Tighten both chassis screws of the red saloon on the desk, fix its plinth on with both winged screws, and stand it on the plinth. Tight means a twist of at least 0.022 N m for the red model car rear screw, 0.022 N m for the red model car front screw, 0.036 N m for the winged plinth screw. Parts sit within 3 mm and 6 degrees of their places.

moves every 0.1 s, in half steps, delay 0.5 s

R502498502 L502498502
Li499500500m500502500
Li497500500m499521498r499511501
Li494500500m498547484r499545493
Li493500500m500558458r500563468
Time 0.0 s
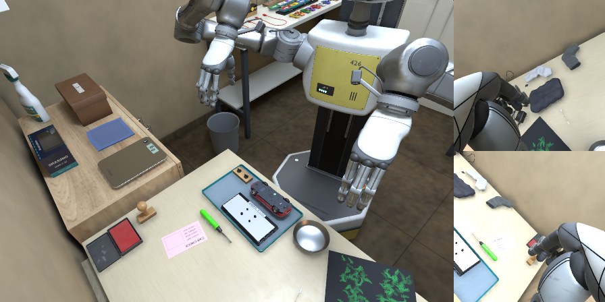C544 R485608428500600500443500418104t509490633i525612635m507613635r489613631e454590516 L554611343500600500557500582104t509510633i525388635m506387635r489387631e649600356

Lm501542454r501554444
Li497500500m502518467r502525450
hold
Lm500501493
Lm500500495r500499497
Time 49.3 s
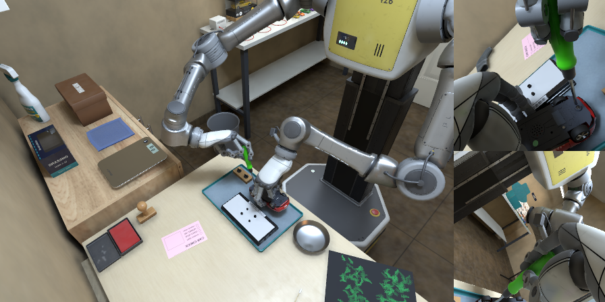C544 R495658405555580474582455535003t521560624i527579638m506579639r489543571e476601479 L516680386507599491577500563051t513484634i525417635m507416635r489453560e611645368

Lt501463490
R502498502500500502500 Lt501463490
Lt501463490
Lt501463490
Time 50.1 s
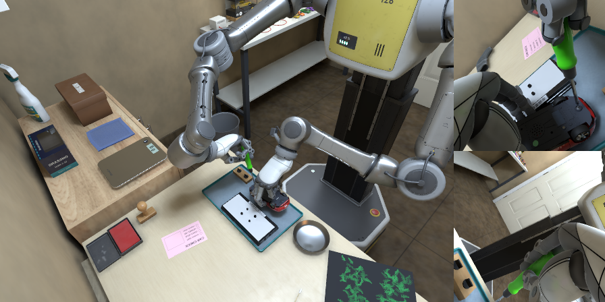C544 R496657402550587498551472581003t521560624i527579638m506579639r489543571e480590458 L516680386507599491577500563051t513484634i525417635m507416635r489453560e611645368

R504510499 Lt500463490
R506512497 Lt500463490
R504514499502512498500 Lt500463490
R501516504505530493500 Lt500463490
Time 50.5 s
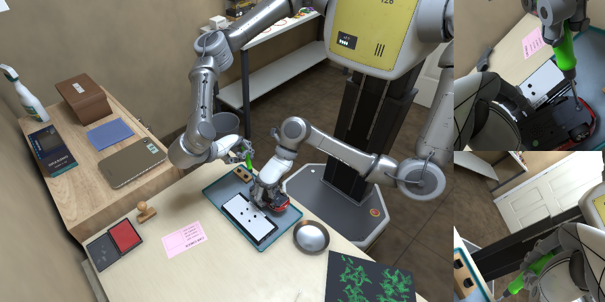C544 R496658402550587498551472581003t521560624i527579638m506579639r489543571e480591458 L516680386507599491577500563051t513484634i525417635m507416635r489453560e611645368

R498518511508552488500 Lt500464490
R499518514511570484500e473528574 Lt500464490
R499518518515582481500e468530600 Lt500463490
R502518520517586481500e469534620 Lt500463490
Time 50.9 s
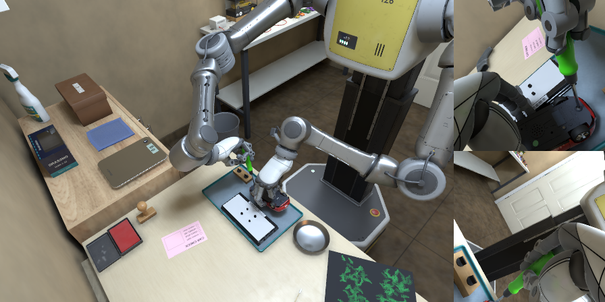C544 R497659401549587499551472581003t521560623i527580638m506579639r489543571e482592457 L516680386507599491577500563051t513484634i525417635m507416635r489453560e611645368

R504516522515586481500e472530633 Lt500463490
R508516521514584479500e483530639 Lt500463490
R510514521516584479500e501542646 Lt500463490
R513514518517586481500e516548652 Lt500463490
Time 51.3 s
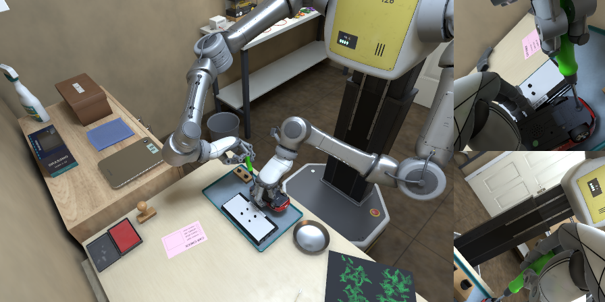C544 R496660402554584488571463560003t521561623i527580638m505579639r489543571e478595466 L516680385507599491577500563051t513484634i525417635m507416635r489453560e611645368

R515512516515578483500e525542636 Lt500463490
R515512514512564486500e523524602 Lt500463490
R511510506506542489500e515512560 Lt500463490
R508510501503520495500 Lt500463490
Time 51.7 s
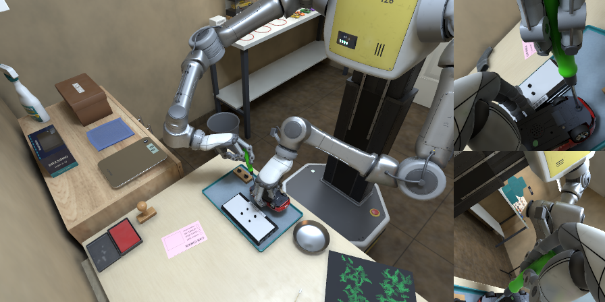C544 R495661406550578463584446499002t521561623i527580638m505579639r489543571e472601500 L516680386507599491577500563051t513484634i525417635m507416635r489453560e611645368

Lt500463490
Lt500463490
Lt500463490
R506504501 Lt499463490
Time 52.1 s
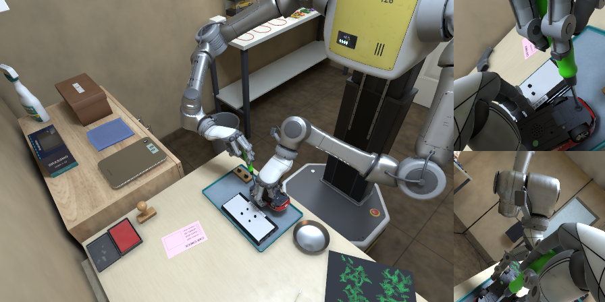C544 R496662408538578450568440458002t521561623i527580638m505579639r489543571e475605519 L516680386507599491577500563051t513484634i525417635m507416635r489453560e611645368

R504496501 Lt499463490
R502488502 Lt499463490
R501484504 Lt499463490
R501484504 Lt499463490
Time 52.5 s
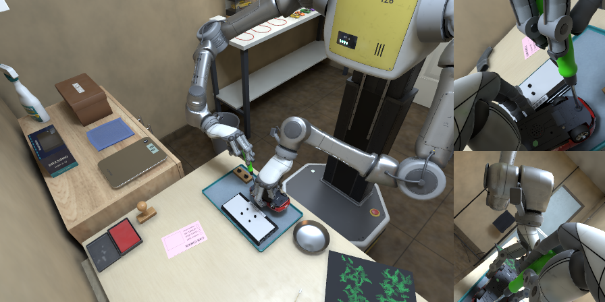C544 R497662409535577447563439452002t521561623i527580638m505579639r489543571e475605523 L516680386507599491577500563051t513484634i525417635m507416635r489453560e611645368

R501486504 Lt499463490
Lt499463490
Lt499463490
Lt499463490
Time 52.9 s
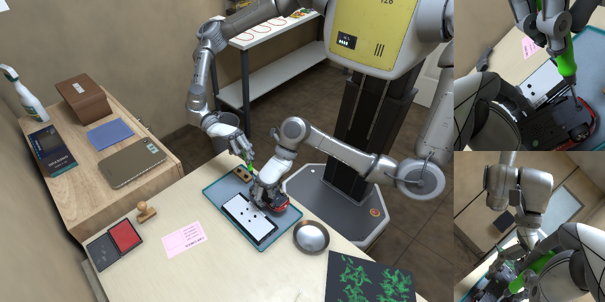C544 R496660409535578448563439452003t521560623i527580638m505579639r489543571e475604524 L516681386507599491577500563051t513484634i525417635m507416635r489453560e611645368

Lt499463490
Lt499463490
R502488500498496502500 Lt499463490m500518494
R498474498499486504500 Lt499463490
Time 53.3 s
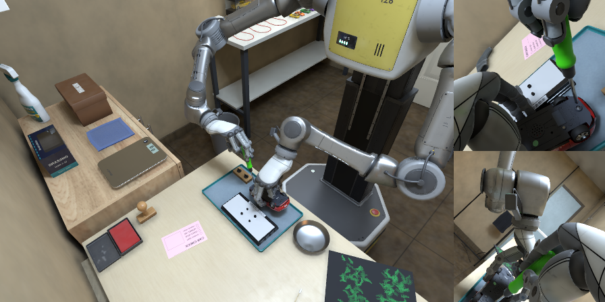C544 R496659410535578448563439452003t521560623i527580638m505579639r489543571e475603525 L516680386507599491577500563051t513484634i525417635m507416635r489453560e611645368

R493464493498472509500 Lt499464490
R488464488496456513500e480482426 Lt499463490
R485470486495446515500e481480408 L505498495509500506500t499463490m499518495
R485474486495446515500e484480401 L512498488524500520500t499463490
R490476488496452513500 L515486483533506526500t499463490
R494480491498462513500 L515468483533516524500t499464490
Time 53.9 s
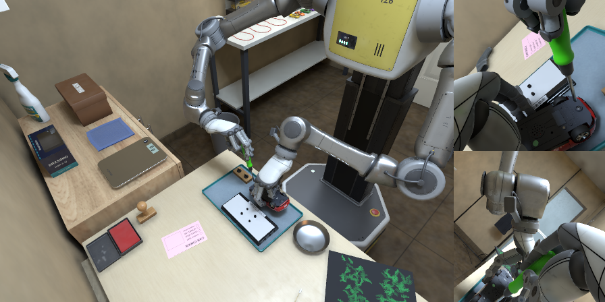C544 R496657410536578449566440455003t521560623i527580638m505579639r489543571e474602524 L516680386507599491577500563051t513484634i526417635m508416635r489453560e611645368

R497486494498476509500 L508458486523540516500t499463490
R500494500499488504500 L502464491512572508500t499463490e528430401
R500498502 L497474494505592503500t499463490e504400381
L497484496502600502500t499464490
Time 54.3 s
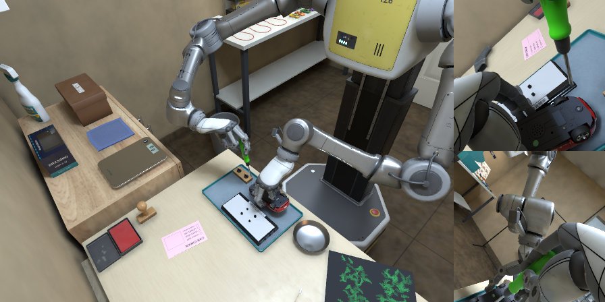C544 R492650407545580461583446487003t521560623i527580638m505579639r489543571e470597504 L517681385499600501578500563051t513484634i526417635m508416635r489453560e620646365

L499490496502602500500t499464490
L499492496502602500500t499464490
R502498502 L499492496502600502500t499463490e417376438
L499494496502598500500t499463490e407402468
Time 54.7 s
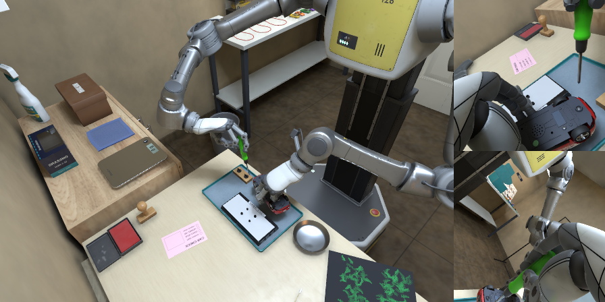C544 R492648407547582466587450500003t521560623i527580638m505579639r489543571e470596499 L517675383493598516592500539051t513484634i526417635m508416635r489453560e627639354

L498494498502600500500t499463490
L498490502502602500500t499464490
L503492506502602500500t499464490
L505494507500602500500t499463490
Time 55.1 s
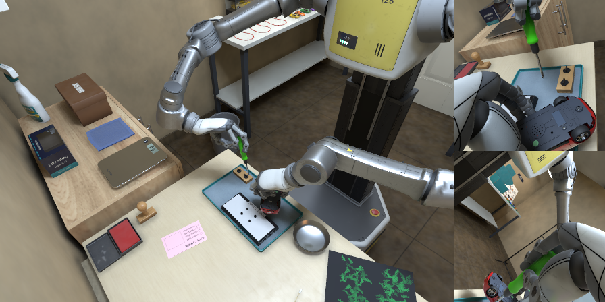C544 R491648407547582467587451500003t521560623i527580638m505579639r489543571e470596499 L517673382508598516592499460051t513484634i526417635m508416635r489453560e615609330

L505496507500602500500t499463490
L505496507500602498500t499463490
L507500507500602498500t499464490e404486565
L509504506500602498500t499464490e414486565
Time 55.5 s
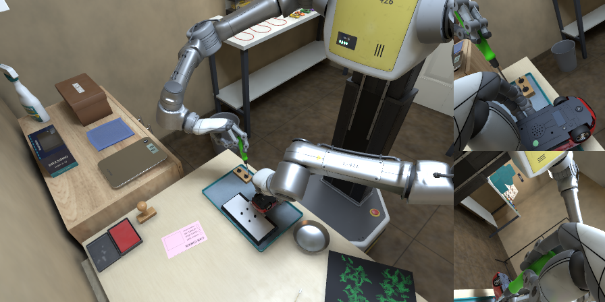C544 R491648406547582467587451500003t521560623i527580638m505579639r489543571e470596499 L517673381516598508543500410051t513484634i526417635m508416635r489453560e596599332

L509512504498586498500t499464490e433494557
L507526503498564498500t499463490
L504532501498540498500t499463490
L504530501500522500500t499463490
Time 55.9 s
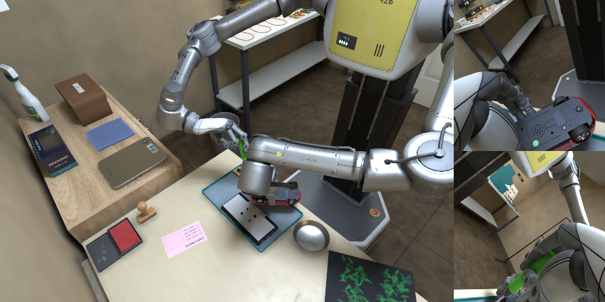C544 R491648407547582467587451500003t521560623i527580638m505579639r489543571e470596499 L518673382517598496473500404051t513484634i526417635m508416635r489453560e578598343

L504520501500510500500t499464490
Lt499464490
Lt499464490
Lt499463490
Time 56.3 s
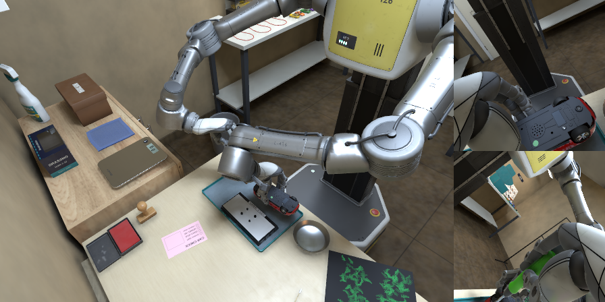C544 R491648407547582467587450500003t521560623i527580638m505579639r489543571e470596499 L519677382513598488430500429051t513484634i526417635m508416635r489453560e570598350

Lt499463490
Lt499481497i499510499m500510498
L504500499t500501500i500501500m500501500
Li500499500m500499500
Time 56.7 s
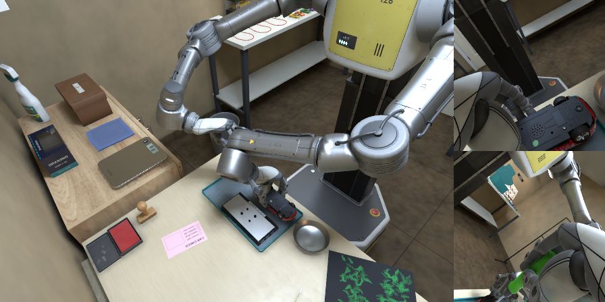C544 R491648407547582467587450500003t521560623i527580638m505579639r489543571e470596499 L519681383512598486423501437051t513484634i526417635m508416635r489453560e568600354

hold
L502498500t500499500i500499500m500499500
Lt500500499i500499500m500499500
Lt499504500i500495500m500495500
Lt499507500i500491500m499491500r500502505
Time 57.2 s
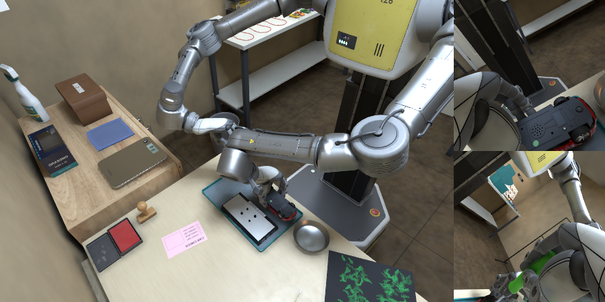C544 R491648407547582467587450500003t521560623i527580638m505579639r489543571e470596499 L519682383512598486423501437053t513486634i526416635m508416636r489453560e568600354

Lr500503507
Lt500502500i500497500m499497500r500502508
Lr500501506
Lr500501504
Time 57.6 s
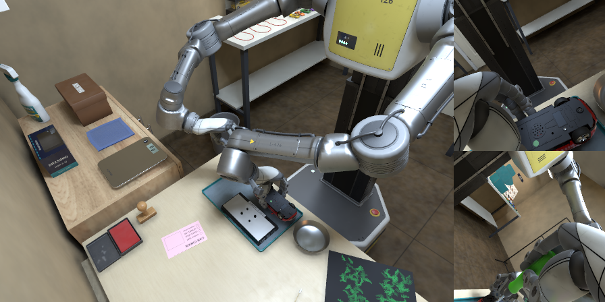C544 R491648407547582467587450500003t521560623i527580638m505579639r489543571e470596499 L519682383512598486423501437056t513486634i526415635m508414636r489453560e568600354

L502486500t500499500
L502462500500498500500
L502450500500480500500r500500501
L504456499500450500500
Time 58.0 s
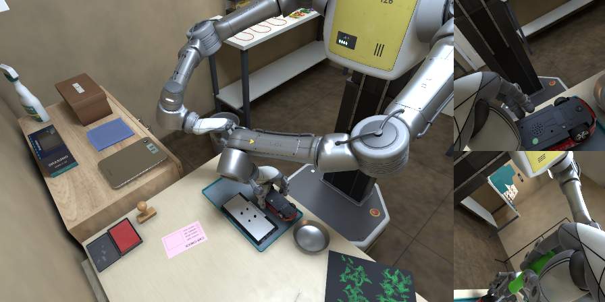C544 R491648407547582467587450500003t521560623i527580638m505579639r489543571e470596499 L519681383512598486423501437070t512492634i526407635m507406636r489456568e568600354

L504468497500424500500e544492453
L503478495500408500500e557498447
L501482496500402500500e573502444
L503486495502402502500e585508444
